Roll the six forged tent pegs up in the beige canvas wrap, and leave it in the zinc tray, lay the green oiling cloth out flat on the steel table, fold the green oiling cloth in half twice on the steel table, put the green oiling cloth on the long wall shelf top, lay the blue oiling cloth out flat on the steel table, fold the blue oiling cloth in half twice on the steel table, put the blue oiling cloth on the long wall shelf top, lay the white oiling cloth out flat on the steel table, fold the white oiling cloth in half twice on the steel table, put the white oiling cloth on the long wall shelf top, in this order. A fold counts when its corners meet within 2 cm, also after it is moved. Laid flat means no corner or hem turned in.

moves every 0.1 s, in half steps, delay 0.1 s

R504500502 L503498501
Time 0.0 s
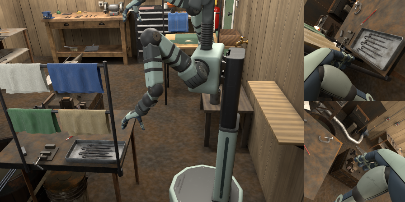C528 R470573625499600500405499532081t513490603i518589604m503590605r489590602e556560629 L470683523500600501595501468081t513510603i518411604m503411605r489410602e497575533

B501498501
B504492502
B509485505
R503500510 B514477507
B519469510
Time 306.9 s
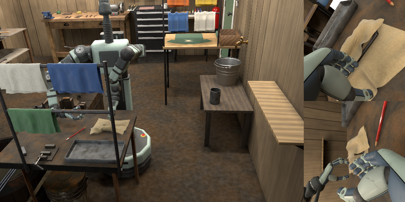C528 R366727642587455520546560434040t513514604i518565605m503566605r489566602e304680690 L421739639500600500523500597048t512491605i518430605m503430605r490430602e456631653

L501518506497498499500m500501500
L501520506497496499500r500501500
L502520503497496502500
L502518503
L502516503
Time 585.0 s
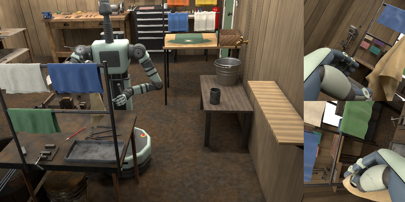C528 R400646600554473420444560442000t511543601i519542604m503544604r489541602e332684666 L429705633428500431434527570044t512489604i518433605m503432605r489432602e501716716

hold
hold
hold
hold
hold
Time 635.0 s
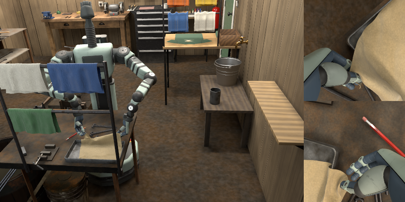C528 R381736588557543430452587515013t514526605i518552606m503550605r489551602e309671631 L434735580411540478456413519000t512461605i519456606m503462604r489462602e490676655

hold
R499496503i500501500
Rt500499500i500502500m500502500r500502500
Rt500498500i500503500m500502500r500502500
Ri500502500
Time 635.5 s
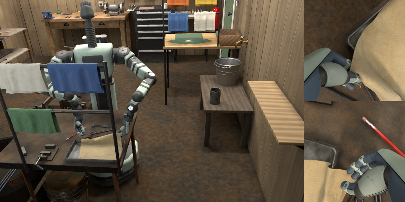C528 R381736588557543430452587515016t513525604i518553605m503554605r489554602e309671631 L434735580411540478456413519000t512461605i519456606m503462604r489462602e490676655

R494494510t500496500i500503500m500503500r500503500
R489492522t500498500i500501500m500502500r500502500
R484488532t500496500i500504500m500504500r500504500
R480486541t500499500i500502500m500502500r500501500
R486486536498492505500t500497500i500503500m500503500r500503500
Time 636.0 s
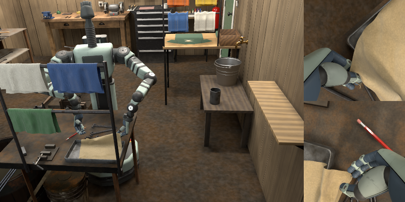C528 R379734593557543430452587515024t513521604i518558605m503558605r489558602e306670632 L434735580411540478456412519000t512461605i519456606m503462604r489462602e490676655

R495488524496480514500m500501500r500501500
R504490516495474519500t500497500i500502500m500502500r500503500
R508490514495470519500r500501500
R510488513495470519500t500498500i500502500m500502500r500502500e517472486
R511488512495470519500e524460482
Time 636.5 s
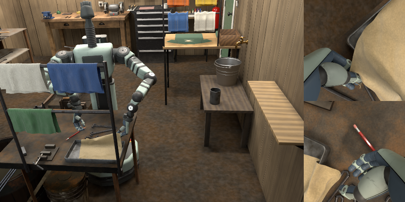C528 R379731599564549441439580501030t513518604i518560605m503560605r489561602e308665630 L434735580411540478456412519000t512461605i519456606m503462604r489462602e490676655

R513488511495470519500t500498500i500502500m500502500r500502500e529456482
R515488510495470519500e530458483
R517490509493470520500t500498500e533466486
R518490508493470520500i500501500m500501500r500501500e534470487
R519490505496470521500m500501500r500502500e533474488 Le494508497
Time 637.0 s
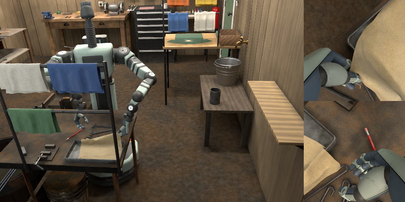C528 R383729602568559457429567478034t512516604i518563605m503563605r489563602e317655625 L434735579411540478456413519000t512461605i519456606m503462604r489462602e490676655

R519492505496470521500t500499500i500501500m500501500e535472489
R521492504495470519500t500498500i499502500m500502500e535472492
R520492503495470519500e528482493
R519494501495470519500r500501500e526488497
R519496501495468519500t500499500i500501500m500501500e529480495
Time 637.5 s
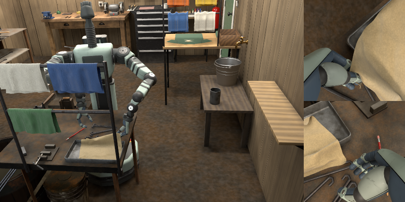C528 R389727603566570473427551455039t512514604i517565605m503565605r489565602e325649623 L434735580411540478456413519000t512461605i519456606m503462604r489462602e489677655

R518496499493468520500r500502500e532478496
R519496496493470520500t500499500i500501500m500501500e530482499
R520498498495470519500t500499500
R518500499495470519500i500501500m500501500
R518500499495470519500t501499500r500501500
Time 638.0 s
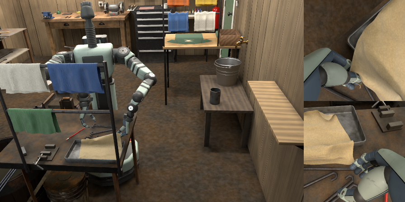C528 R394727603559580485434537434040t512513604i517566605m503566605r489567602e332645623 L434735580411540478456412519000t512461605i519456606m503462604r489462602e489678655

R520500498495470519500
R521500497495470519500t500498500i500501500m500501500
R520502495495470519500t500499500
R520504495495470519500t500499500i500502500m500501500r500501500
R521504497494470517500t500499500
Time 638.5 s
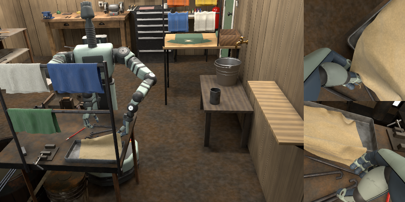C528 R399728601544590497452521415043t513512604i517567605m503567605r489567602e341642623 L434735580411540478456412519000t512461605i519456606m503462604r489462602e489677655

R521506497492470518500m500501500r500501500
R522506494493470520500
R525506495495470519500t500499500i500501500m500501500r500501500
R522508494495470519500
R522510494495470519500t500498500m500501500r500502500
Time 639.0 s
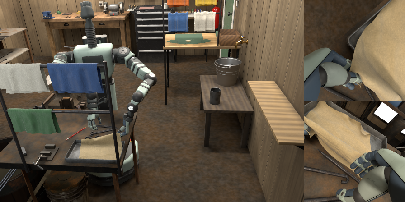C528 R406731600527596502475509404046t513511604i517569605m503568605r489569602e350641624 L434735580411540478456412519000t512461605i519456606m503462604r489462602e489677655

R524510493495470519500t500499500r500501500e531508506
R526510492495470519500t500498500i500501500m500502500r500501500
R526512492495468519500t500499500m500501500
R521512493494472517500t500499500m500501500r500501500
R518510492494476515500
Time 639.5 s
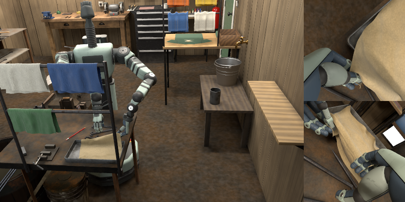C528 R412734597508600502502502400049t512509604i517570605m503570605r489570602e359642626 L434735580411540478456412519000t512461605i519456606m503462604r489462602e489677655

R513506495497482511500
R508504498497488506500
hold
hold
R497498502500500500500
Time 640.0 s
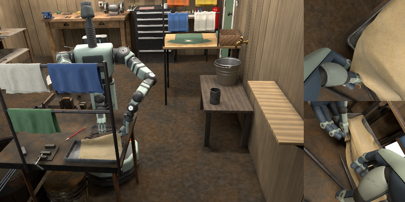C528 R415736596500600500513500401049t512509604i517570605m503570605r489571602e362642628 L434735580411540478456412519000t512461605i519456606m503462604r489462602e489677655

hold
R498500501
hold
Ri500501500
Rt500496501i499505501m500493498r501497499
Rt500490501i498512501m501479488r501484493
Rt500485499i496515499m502471472r502466476
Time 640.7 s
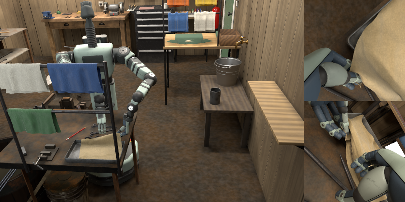C528 R415736596500600500514500401051t512506605i517574606m503565603r490568602e362643628 L434735580411540478456412519000t512461605i519456606m503462604r489462602e489677655

Rt500486498i496513498m502476464r502469462
Rm502488472r502483463
hold
Rm500499495
Rr500500497
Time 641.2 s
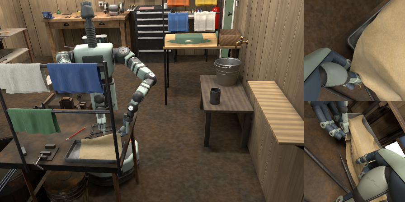C528 R415736596500600500514500401060t512490603i513589604m506536564r492534557e362643628 L434735580411540478456412519000t512461605i519456606m503462604r489462602e489677655

Rt500507501i500497501
Rt500510498i500494501
Rt500512493i500491499
Rt500511488i500491494
Rt501510489i500491490
Rt501510493i500491488
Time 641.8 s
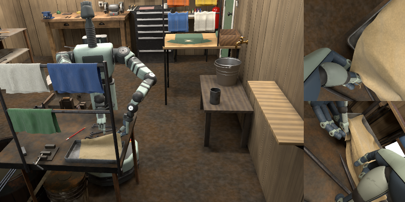C528 R415736596500600500514500401040t512504597i513578603m505536563r492534555e362643628 L434735580411540478456412519000t512461605i519456606m503462604r489462602e489677655

Rt501511497i500491492
Rt501510499i501491497
Rt501510500i501490500
Ri502489500
Rt499498499i500498499m500500499
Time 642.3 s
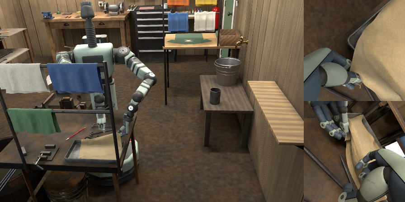C528 R415736596500600500514500401015t514521591i514561592m505536563r492534555e362643628 L434735580411540478456412519000t512461605i519456606m503462604r489462602e489677655

Rt499491500i500499500
Rt500495500i500497500
Rt501502500
hold
Rt500505500
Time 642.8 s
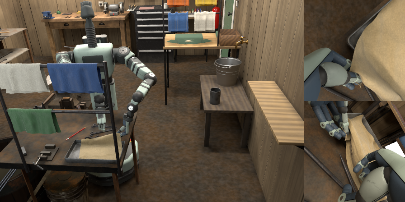C528 R415736596500600500514500401015t514519591i514556592m505536562r492534555e362643628 L434735580411540478456412519000t512461605i519456606m503462604r489462602e489677655

Ri500499500
Rt500507498i501493497m500500499r500500499
Rt500501500i500501500m500500501r500500501
Rt501500500i500502501r500500501
hold
